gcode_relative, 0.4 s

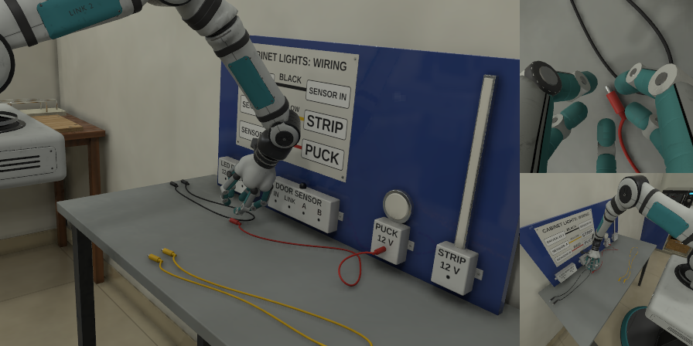R 640 50 860, -7 54 -84, 10 -83 -55, 37, tips 0 -26 147, 24 -8 146, 15 21 146, -16 22 147, -25 -8 146. Base. Camera -113 -912 1301, 62 73 -29, 77 -64 5

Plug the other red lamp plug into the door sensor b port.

G91 G1 X-5.8 Y-0.2 Z-28.8 A0.0 B0.0 C0.0 S38.9
M100 (thumb) 0.0 -0.9 -0.1
M100 (index) 1.7 -0.8 -0.1
M100 (middle) 1.0 1.1 0.0
M100 (ring) 0.0 1.1 -1.0
M100 (little) -1.9 0.1 0.0
